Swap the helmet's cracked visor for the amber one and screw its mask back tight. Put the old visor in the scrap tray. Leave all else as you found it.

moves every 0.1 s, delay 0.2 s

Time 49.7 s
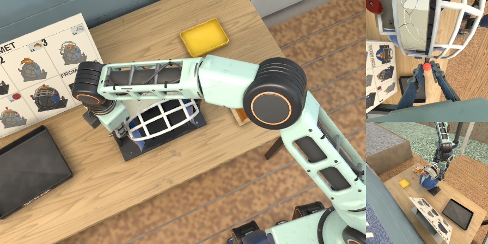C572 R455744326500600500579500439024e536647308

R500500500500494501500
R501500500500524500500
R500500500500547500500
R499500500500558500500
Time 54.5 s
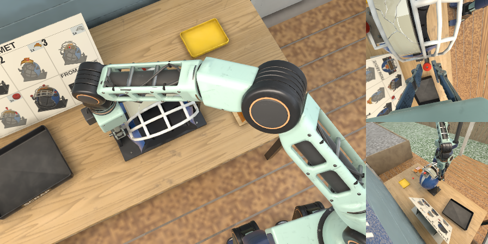C572 R456744327500600500539500408032e535645306

R500500500500556500468e496496490
R500500499500533500500
R500500500500507500500
R500500500500476500500
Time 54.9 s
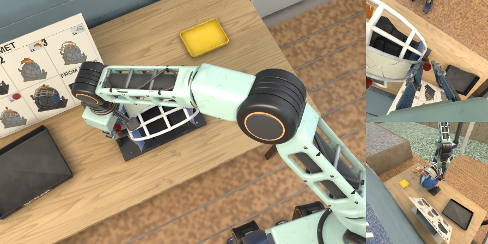C572 R456744326500600500457500410025e533643301

R500500500500452500500
R500500500500442500500
R500500500500440500500
R500500500501441500500
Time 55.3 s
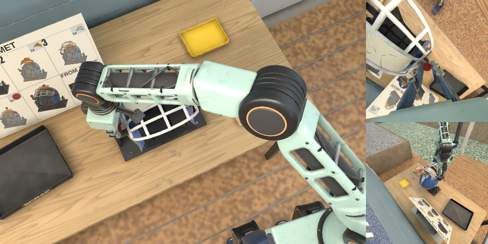C572 R456744327500600500503500400024e534644303

R500500500501441501500
R500500499500441501500
R500500499500446501500
R500500499500466501500
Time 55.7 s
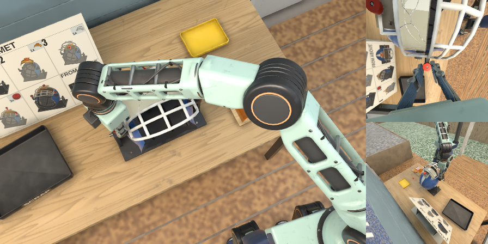C572 R456744327500600500586500448024e537647309

hold
R500500499500498500500
hold
hold
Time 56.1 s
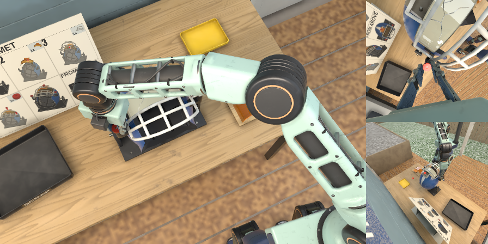C572 R456744327500600500597500476024e537649311

R500500499500501500510
R500500499500506501507
R500500500500526500500e501496497
R501500501500548500500
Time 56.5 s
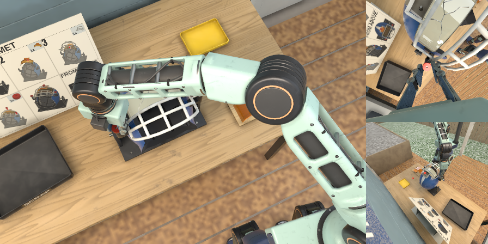C572 R455744326500600500597500475031e537649311

R499499500500557500500
R500499500500559500500
R500500500500559500500
R500500500499558500500
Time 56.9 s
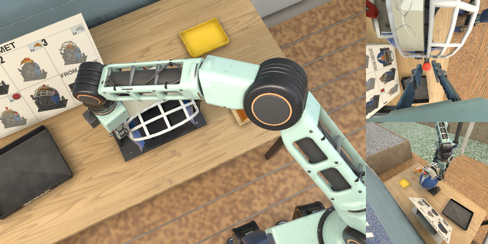C572 R456744326500600500558500419032e536646308

R500500500499559500500
R500500501500555500468e496496491
R500500500500533500500
R500500500500507500500
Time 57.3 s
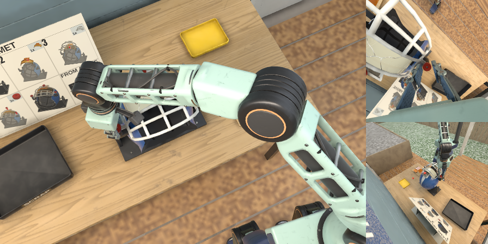C572 R456744327500600500474500403032e534643302

R500500500500476500500
R500500500500452500500
R500500500500442500500
R500500500501441500500
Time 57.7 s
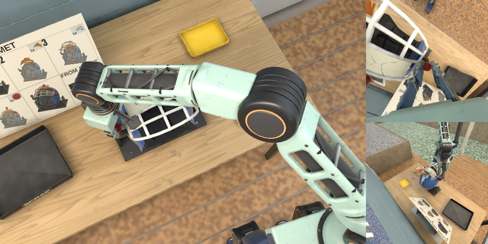C572 R456744326500600500480500402024e534643302

R500500500501442500500
R500500500501441500500
R500500500500440500500
R500500500500445500510
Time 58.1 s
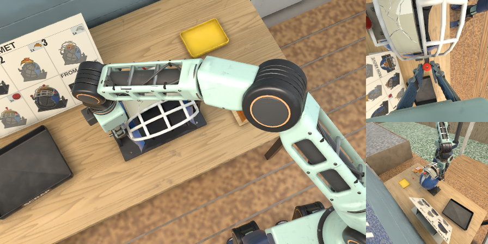C572 R456744327500600500563500423024e536646307

R500500500500467501508
R500500500500493501500
R500500500500524500500
R500500499500547500500e497495493
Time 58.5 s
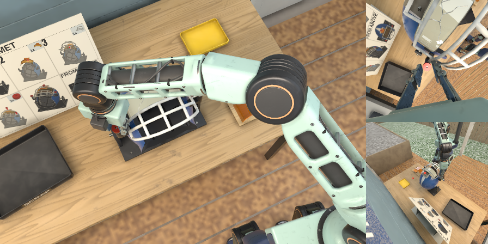C572 R456744327500600500597500474032e537648311

R500499499500558500500
R500500500499559500500
R500500500499559500500
R500500500500560500500
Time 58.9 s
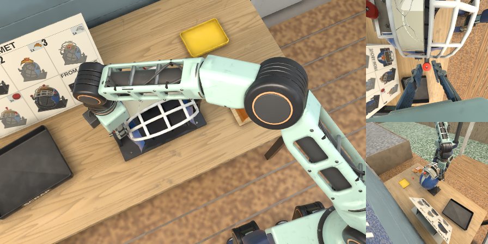C572 R456744326500600500559500419032e537646308

R500500500500558500500
R500500500499554500468
R499499501500533500500
R500500500500507500500
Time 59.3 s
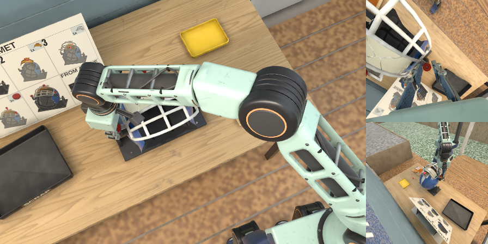C572 R456744326500600500475500403032e534643302

R500500500500476500500
R500500500500453500500
R500500500500442500500
R500500500500440500500
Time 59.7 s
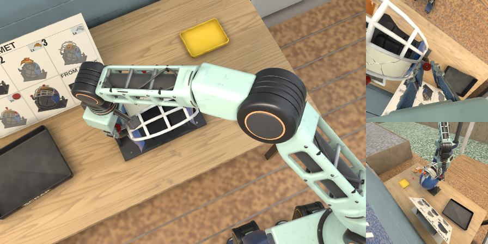C572 R456744327500600500480500402024e534643302

R500500500501441500500e507508515
R500500500501441500500
R500500500500440500500
R500500500500445501510
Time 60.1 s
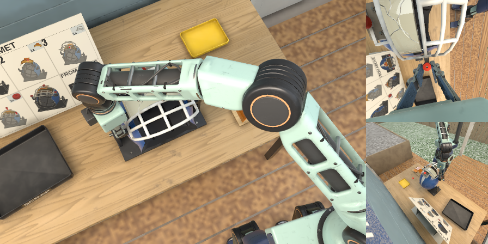C572 R456744327500600500563500423024e536646307

R500500500500468501508
R500500500500494500500
R500500499500524500500
R500500499500547500500
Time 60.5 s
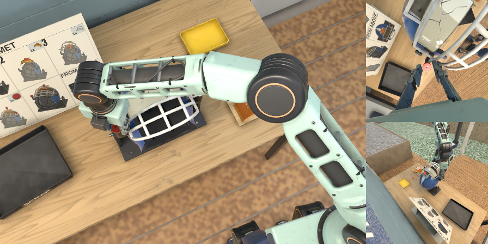C572 R456744327500600500597500475033e538649312

R500500500499557500500
R500500501499560500500
R500500501500560500500
R500499499500559500500
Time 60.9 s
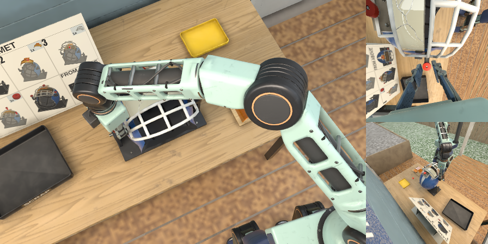C572 R456744326500600500559500419032e536646308

R500500499499559500500
R500500501499555500468
R500500501500533500500
R500500500500506499500
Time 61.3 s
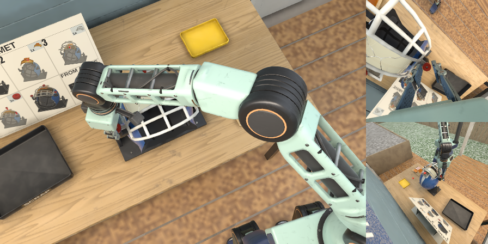C572 R456744326500600500474500403032e534643302

R500500500500476499500e503505509
R500500500500453500500
R500500500500443501500
R500500500501441500500
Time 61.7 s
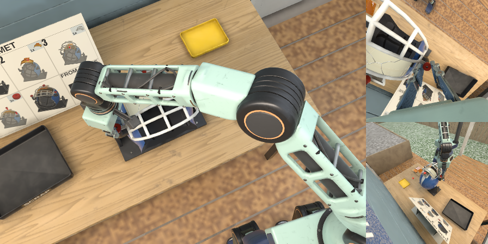C572 R455744327500600500481500402024e533643302

R500500500501440500500
R500500500500440501500
R500500500500442501500
R500500500500446501510
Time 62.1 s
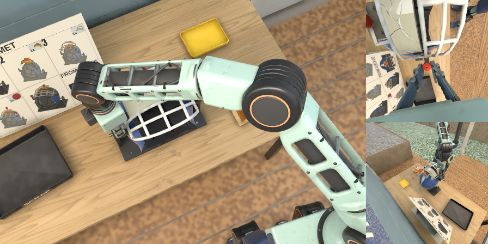C572 R455744327501600500564500423024e536646307

R500500500501466500508
R500500500501493500500
R500500499500524500500
R500500500499547500500
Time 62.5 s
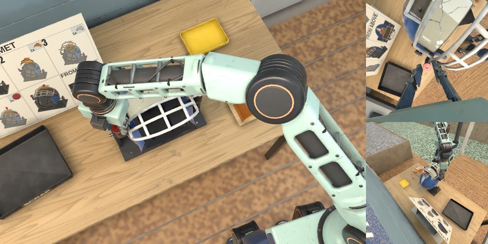C572 R456744327501600500597500475032e537648311

R500500500499558500500
R500500500500560500500e497493490
R500500500500559500500
R500500500500559500500
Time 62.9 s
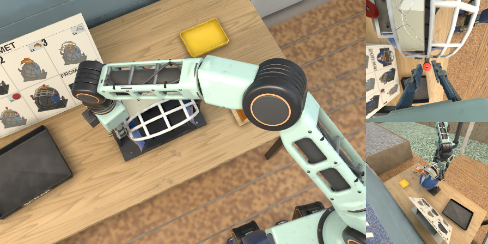C572 R456744327500600500558500419032e536646308

R500500500500560500500
R500500500500555500468
R500499500500534500500
R500499500500506500500
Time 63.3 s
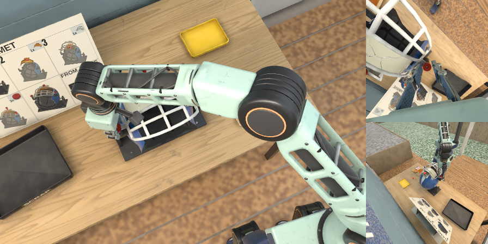C572 R456744326500600500474500404032e534643303

R500500500500475500500
R500500500500452500500
R500499500500443500500
R500499500500441500500
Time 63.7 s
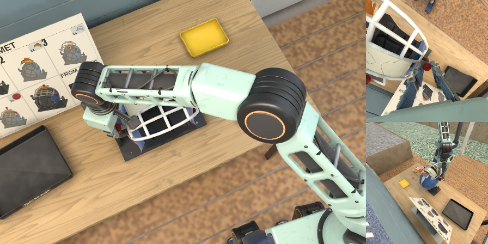C572 R456744327500600500481500402024e534643302

R500498500500440500500e507508515
R500497500500441500500
R500497500500441501500
R500499500500445501500
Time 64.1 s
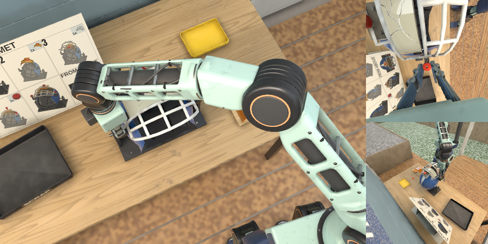C572 R456744327501600500564500423024e536646307

R500500500501466500500
R500500500501488500500
R500500499500498500500
hold
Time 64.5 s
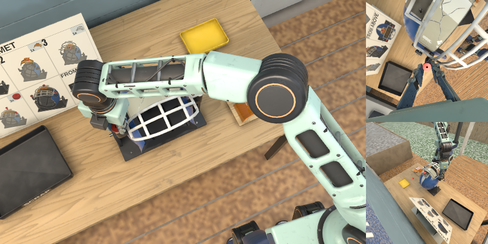C572 R456743327500600500597500476024e538648311

hold
R500491500
R501480501
R505467506500502500500
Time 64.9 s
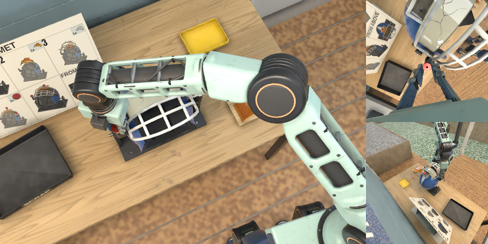C572 R456743327500600500597500476024e538648311

R510460513500504500500
R517460522500507500500
R523463530500509499500
R528470536500511499500
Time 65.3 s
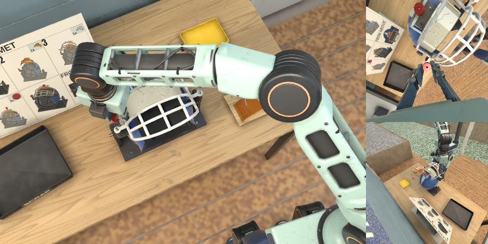C572 R458728330499600500596501473024e542643310

R530477538500513500500
R533487541500514500500
R534496542500514499500e521499513
R535505542500514499500
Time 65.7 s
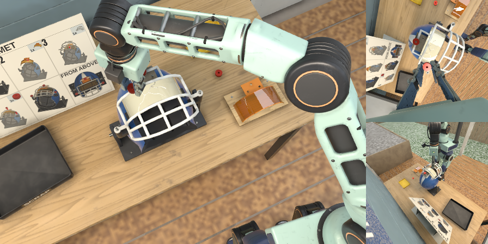C572 R471716346499600501590501456024e551636312

R535513540500514500500
R534520538500513500500
R533524535500512500500
R532529533501511500500
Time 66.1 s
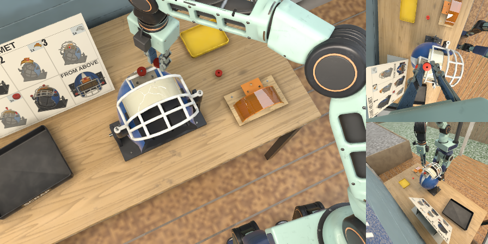C572 R487719363500600500578500438024e560636318

R532532531501510500500
R531535529500510500500
R530538527500509500500
R529539525501508500500
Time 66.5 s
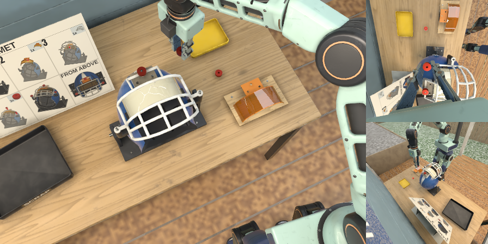C572 R501732377500600500567500426024e566640323

R529541523501508500500
R529543521500508500500
R528543519500507500500
R527544517501506500500
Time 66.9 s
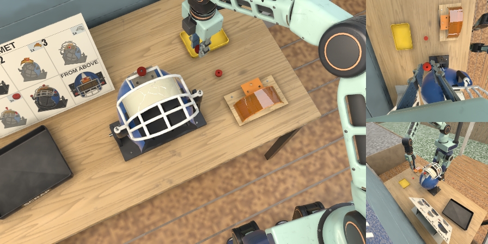C572 R515752389500600500556500417024e572649331

R527545515501505500500
R526547513500505500500
R525547511500505500500
R525548509501505500500e511528513
